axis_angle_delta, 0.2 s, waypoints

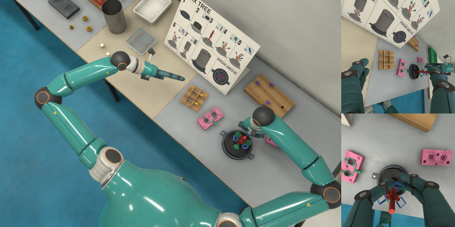R 484 -184 126, 10 -5 -99, 7 -100 5, 14, tips 0 -16 145, 12 13 146, -12 17 147. L 519 210 200, 39 -68 -62, -14 -71 69, 126, tips 0 73 146, 12 -71 147, -12 -72 147. Base. Camera 67 -38 1236, 28 16 -95, 46 -89 -1

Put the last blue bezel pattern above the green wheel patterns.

right position: -0.1 0.3 -0.3; rotation: -0.87 0.09 0.48 2.1; gripper: 0.0; thumb: 0.0 0.3 -0.1; index: 0.0 0.0 0.0; middle: 0.0 -0.6 -0.2
left position: 0.0 0.0 0.0; rotation: 0.64 -0.77 0.00 0.2; thumb: 0.0 0.0 0.0; index: 0.0 0.0 0.0; middle: 0.0 0.0 0.0
